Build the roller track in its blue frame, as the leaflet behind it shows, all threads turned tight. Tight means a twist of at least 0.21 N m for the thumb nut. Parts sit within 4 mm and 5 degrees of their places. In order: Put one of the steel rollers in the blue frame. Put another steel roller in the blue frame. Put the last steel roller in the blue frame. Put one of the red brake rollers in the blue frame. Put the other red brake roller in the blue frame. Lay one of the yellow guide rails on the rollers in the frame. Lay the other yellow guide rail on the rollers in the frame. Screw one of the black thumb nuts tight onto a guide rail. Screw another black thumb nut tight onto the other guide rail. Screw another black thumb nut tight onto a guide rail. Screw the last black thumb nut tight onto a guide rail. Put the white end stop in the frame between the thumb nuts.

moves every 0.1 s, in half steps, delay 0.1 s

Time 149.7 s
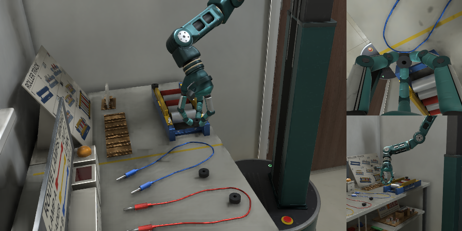C527 R512623486494600495423498563024t500480652i517510652m482510652e546542544

R495486592487426532500
R494496596491422537500
R495502598500420540500
R495502598510420538500
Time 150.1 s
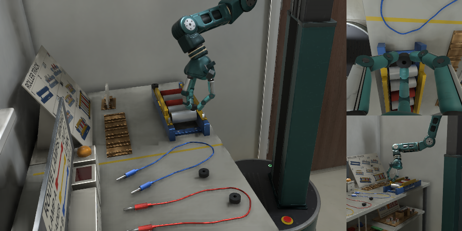C527 R510620503478595480404482520024t500480652i517510652m482510652e555547556

R493502599519420537500
R493502602529422536500
R492502603538422533500
R491500602544422527500
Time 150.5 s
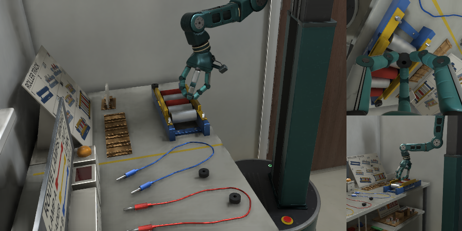C527 R509621524466591477418459461024t500480652i517510652m482510652e567549566

R492500600546424522500
R492500600548424517500
R491500602548422509500
R489500600545420500500
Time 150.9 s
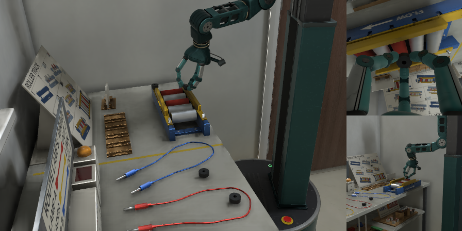C527 R506621549464592487468475409024t500480652i517510652m482510652e577548572

R488500599541420490500
R489500597536420482500
R489502595531422475500
R489504592526424472500
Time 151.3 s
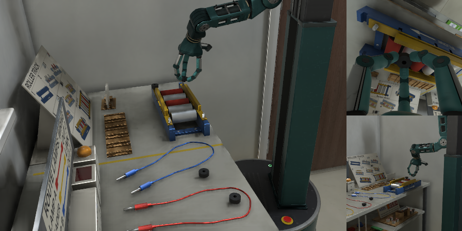C527 R505621567479597493517496402024t500480652i517510652m482510652e581548571

R489510578519434473500
R492516561513448479500
R495526535507470487500
R498532516504488496500
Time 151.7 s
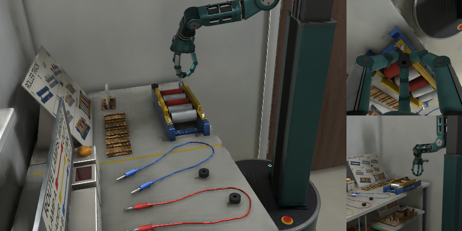C527 R503625583500600499559500419024t500480652i517510652m482510652e577549567

R500522506501496499500
hold
hold
hold
R499504499
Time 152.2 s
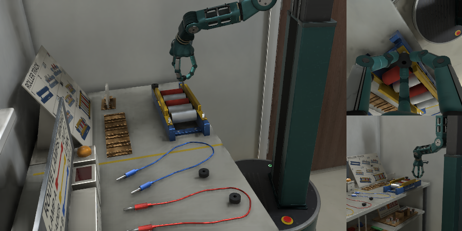C527 R503627583500600500560500420024t500480652i517510652m482510652e576549567

R499508499
R500510500
R500510500
hold
